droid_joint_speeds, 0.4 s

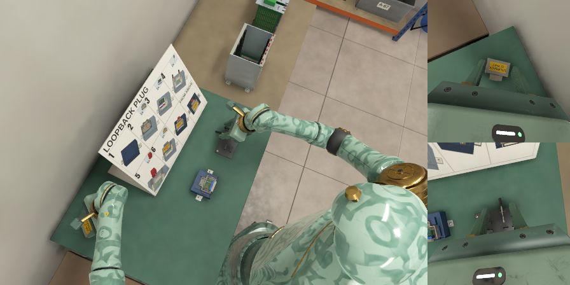R joints 42 24 -44 102 64 -98 -134, 533 -106 55, 41 25 -88, 52 -86 0, 44. L joints 67 50 -77 81 76 -111 -27, 534 456 40, 10 56 -82, 99 -15 2, 57. Torso joints 333. Base. Camera 251 279 1075, 24 -29 -93, -61 -79 9

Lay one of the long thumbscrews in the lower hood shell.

[-0.02, 0.00, 0.00, -0.07, -0.03, 0.08, -0.08, 0.60, 0.00, 0.00, 0.00, 0.00, 0.00, 0.00, 0.00, 0.48, 0.000, 0.000, 0.000, 0.000]
